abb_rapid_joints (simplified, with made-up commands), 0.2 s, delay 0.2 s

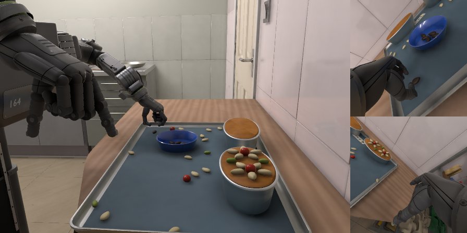R joints 116 88 -95 132 83 -76 39, 419 -309 1166, 0 0 -100, 99 13 0, 61, tips 12 -11 103, 13 89 104, 5 36 62, -8 33 55, -18 33 50. L joints 97 106 -125 143 34 -49 56, 337 339 952, 0 0 -100, -100 0 0, 13, tips 14 -22 90, 15 -58 91, 5 -37 63, -8 -34 56, -17 -33 50. Torso joints 782. Base. Camera 607 -600 1273, -19 94 -28, 98 19 -2
T_ROB_R: MoveAbsJ [116.3,87.5,-94.6,131.7,82.6,-75.8,38.7], v10, fine, tool0;
T_ROB_R: g_MoveTo 60.8;
T_ROB_R: Set_thumb [12.5,-10.6,103.1];
T_ROB_R: Set_index [13.1,89.1,103.8];
T_ROB_R: Set_middle [5.2,36.3,62.0];
T_ROB_R: Set_ring [-8.2,33.2,55.1];
T_ROB_R: Set_little [-18.1,33.1,49.6];
T_ROB_L: MoveAbsJ [96.5,106.0,-125.0,142.6,33.9,-49.3,56.1], v10, fine, tool0;
T_ROB_L: g_MoveTo 12.9;
T_ROB_L: Set_thumb [14.3,-21.6,90.4];
T_ROB_L: Set_index [14.5,-57.6,91.1];
T_ROB_L: Set_middle [5.3,-36.6,62.9];
T_ROB_L: Set_ring [-8.3,-34.0,55.8];
T_ROB_L: Set_little [-17.4,-33.1,50.2];
Set_torso [781.8];
Set_base [0.0,0.0,0.0];

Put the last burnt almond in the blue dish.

T_ROB_R: MoveAbsJ [116.4,87.5,-94.5,131.6,82.7,-76.0,38.7], v10, fine, tool0;
T_ROB_R: g_MoveTo 60.7;
T_ROB_R: Set_thumb [12.5,-10.1,103.5];
T_ROB_R: Set_index [13.3,88.5,103.9];
T_ROB_R: Set_middle [5.2,36.3,62.2];
T_ROB_R: Set_little [-18.3,33.1,49.2];
T_ROB_L: MoveAbsJ [91.7,103.2,-125.8,140.5,27.6,-45.7,61.3], v100, fine, tool0;
T_ROB_L: g_MoveTo 9.0;
T_ROB_L: Set_thumb [14.3,-26.6,90.4];
T_ROB_L: Set_index [14.5,-53.6,91.1];
T_ROB_L: Set_middle [5.3,-36.7,62.3];
T_ROB_L: Set_ring [-8.3,-34.1,56.0];
T_ROB_L: Set_little [-17.5,-32.3,49.3];
Set_torso [780.6];
Set_base [-0.2,-0.1,0.0];
